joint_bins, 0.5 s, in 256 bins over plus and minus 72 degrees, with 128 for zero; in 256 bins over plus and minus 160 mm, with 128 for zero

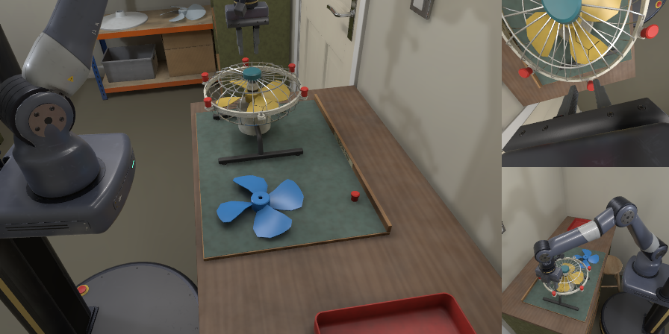R joints -45 49 55 0 76 -52, 470 405 1038, 0 0 -100, -99 -12 0, 31. Torso joints 553. Base. Camera 474 -633 1465, -1 77 -64, 100 -2 -4

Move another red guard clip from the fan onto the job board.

125 130 127 128 128 131 73 128 128 128 128
